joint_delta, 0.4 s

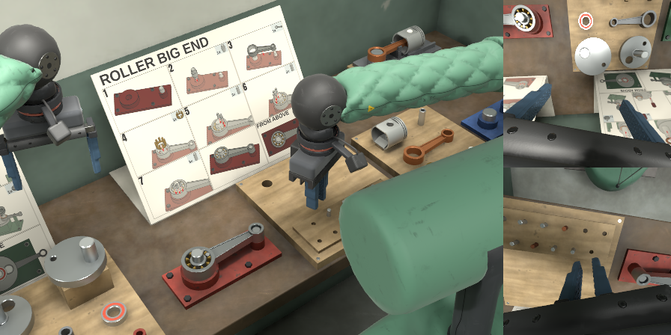R joints 96 36 -80 129 -81 95 -123, 574 14 933, 1 1 -100, -61 79 0, 17. L joints 145 66 -119 119 113 -101 50, 629 430 1083, 2 5 -100, -2 100 4, 110. Torso joints 480. Camera -211 351 1743, 73 -21 -65, -31 -95 -5

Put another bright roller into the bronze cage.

R483524492507483501395500 L499501499497500499496500
